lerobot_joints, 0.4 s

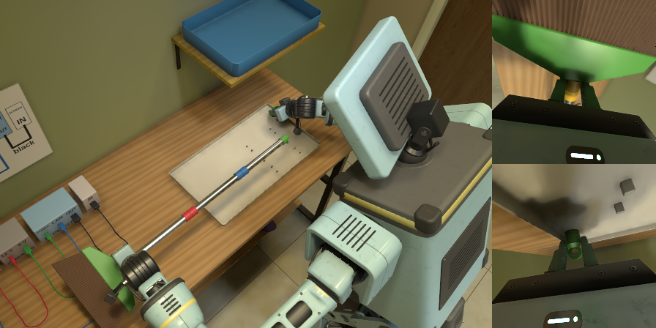R joints 70 32 -61 82 15 -60 60, 674 -240 31, 71 -10 -70, 13 99 -1, 26. L joints 14 73 16 96 76 -64 91, 488 586 163, 54 -4 -84, 84 1 54, 26. Torso joints 428. Base. Camera -15 726 1285, 38 -45 -81, -71 -71 6
{"right_j1.pos": 70.5, "right_j2.pos": 31.6, "right_j3.pos": -60.7, "right_j4.pos": 82.0, "right_j5.pos": 14.7, "right_j6.pos": -60.4, "right_j7.pos": 60.5, "right_grip.pos": 24, "left_j1.pos": 13.6, "left_j2.pos": 73.5, "left_j3.pos": 16.1, "left_j4.pos": 96.2, "left_j5.pos": 76.1, "left_j6.pos": -63.8, "left_j7.pos": 90.8, "left_grip.pos": 23, "t1.pos": 428.1, "forward.pos": 0.0, "left.pos": 0.0, "turn_left.pos": 0.0}

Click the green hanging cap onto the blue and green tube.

{"right_j1.pos": 70.7, "right_j2.pos": 32.0, "right_j3.pos": -60.2, "right_j4.pos": 83.2, "right_j5.pos": 16.3, "right_j6.pos": -61.3, "right_j7.pos": 60.0, "right_grip.pos": 0, "left_j1.pos": 13.6, "left_j2.pos": 73.3, "left_j3.pos": 16.7, "left_j4.pos": 96.0, "left_j5.pos": 76.9, "left_j6.pos": -64.1, "left_j7.pos": 90.5, "left_grip.pos": 0, "t1.pos": 427.7, "forward.pos": 0.1, "left.pos": 0.1, "turn_left.pos": 0.0}
